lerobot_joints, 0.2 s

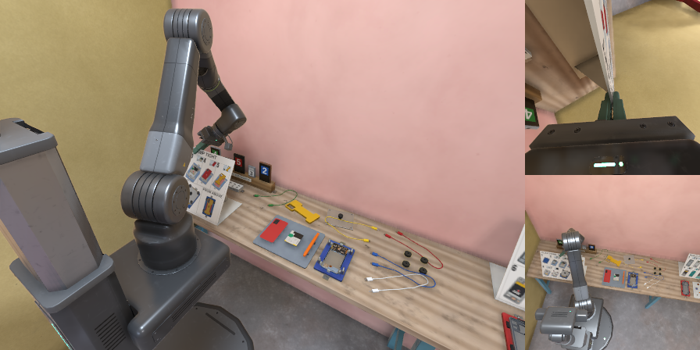R joints -21 46 82 50 72 96, 452 281 224, -39 63 -67, -87 -1 50, 2. Torso joints 439. Base. Camera -228 -478 711, 72 45 -52, 54 -84 2
{"j1.pos": -21.0, "j2.pos": 45.7, "j3.pos": 82.3, "j4.pos": 50.2, "j5.pos": 72.2, "j6.pos": 96.3, "grip.pos": 2, "t1.pos": 439.4, "forward.pos": 0.0, "left.pos": 0.0, "turn_left.pos": 0.0}

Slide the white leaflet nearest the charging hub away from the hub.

{"j1.pos": -21.3, "j2.pos": 45.2, "j3.pos": 83.6, "j4.pos": 50.7, "j5.pos": 71.6, "j6.pos": 95.8, "grip.pos": 0, "t1.pos": 439.3, "forward.pos": -0.1, "left.pos": 0.1, "turn_left.pos": 0.0}
